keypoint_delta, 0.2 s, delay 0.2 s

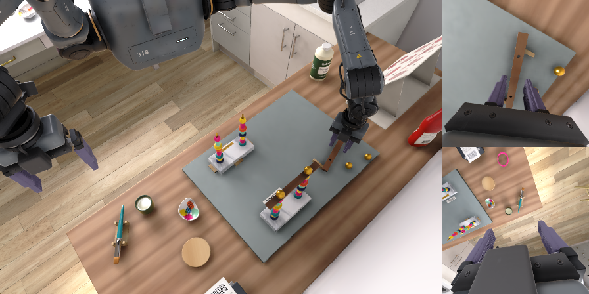R -318 462 251, 0 100 0, -91 0 -42, 94. L 347 828 525, -1 100 0, 82 0 -58, 37. Base. Camera 894, -5 84 54, 100 6 0

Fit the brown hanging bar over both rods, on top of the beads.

R500500500 L500503500500500500500500500
